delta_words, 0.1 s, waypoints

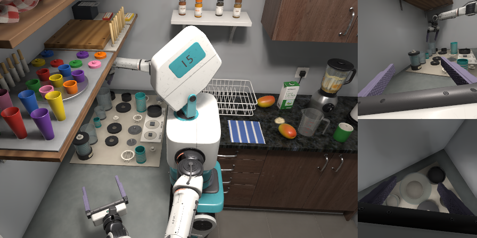R -504 926 1447, -36 88 30, 64 0 77, 114. L -320 918 660, -43 0 90, 90 0 43, 128. Base. Camera 1105, 1 64 77, 100 -1 0

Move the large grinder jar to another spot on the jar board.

R left 2 down 10 near 1 tipaway 0 L right 1 down 1 near 1 B500500500
